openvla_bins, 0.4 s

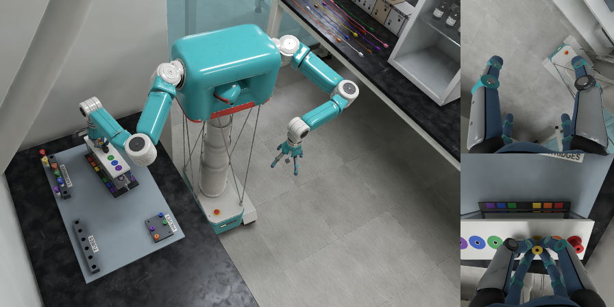R -548 -43 1645, -9 61 79, 10 -78 62, 11, tips 0 -12 123, 12 0 123, 0 12 122, -12 0 123. L 249 31 1696, -9 61 79, -90 29 -33, 126, tips 0 73 123, 73 0 123, 0 -73 123, -73 0 123. Base. Camera 1483, 9 -61 -79

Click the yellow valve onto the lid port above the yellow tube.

127 131 131 128 128 128 0 128 133 124 121 129 122 127 122 122 134 129 123 128 128 128 128 128 128 255 128 128 128 128 128 128 128 128 128 128 128 128 128 128 128
